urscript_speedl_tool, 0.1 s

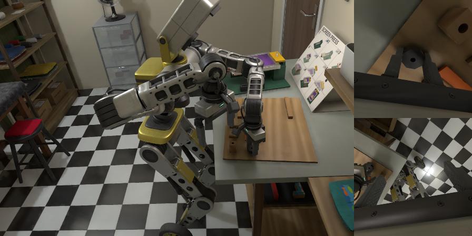R 48 526 647, 0 100 1, -76 1 -65, 110. L 203 812 865, 0 100 0, -31 0 95, 36. Base. Camera 836, -8 58 81, 99 13 0

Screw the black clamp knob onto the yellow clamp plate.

speedl(in_tool([0.000, 0.000, 0.000, 0.00, 0.00, 0.00]), a=5) # right
rq_move(0) # right
speedl(in_tool([0.000, 0.000, -0.060, 0.00, 0.00, 0.00]), a=5) # left
rq_move(254) # left
set_base([0.000, 0.000, 0.00])
